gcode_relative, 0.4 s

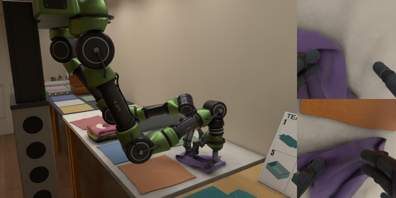R 519 -245 56, -13 53 -84, -19 82 54, 52, tips 0 -41 147, 12 28 147, -12 28 147. L 590 -114 50, 0 0 -100, 96 27 0, 78, tips 0 48 145, 12 -46 146, -12 -48 147. Base. Camera -153 -1022 538, 47 86 -21, 88 -48 -3

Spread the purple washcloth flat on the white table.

T1 G91 G1 X26.7 Y-4.8 Z9.7 A-0.7 B-0.5 C2.1 S37.7
T1 M100 (thumb) 0.0 8.3 -2.8
T1 M100 (index) 0.0 -4.3 -1.7
T1 M100 (middle) 0.0 -4.6 -1.0
T2 G91 G1 X-15.2 Y7.1 Z12.4 A-2.7 B-0.8 C11.8 S71.4
T2 M100 (thumb) 0.0 5.5 0.3
T2 M100 (index) 0.0 -4.3 0.2
T2 M100 (middle) 0.0 -1.7 -0.5
